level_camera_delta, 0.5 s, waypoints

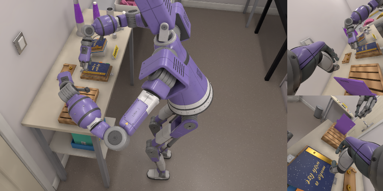R -319 1079 1121, -4 100 0, -17 -1 -99, 16, tips 17 25 108, 17 69 110, 6 43 75, -10 40 66. L -365 956 875, -18 89 42, 36 46 -81, 13, tips 15 -33 124, 24 -61 125, 7 -61 125, -10 -40 66. Base. Camera 2012, 1 77 64, 100 -2 0

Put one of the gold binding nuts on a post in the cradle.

R500500500500500500580t498463516i505536514m500561550r500500500 L500500501500500499500t500500500i500500500m500501500r500500500 B499500500
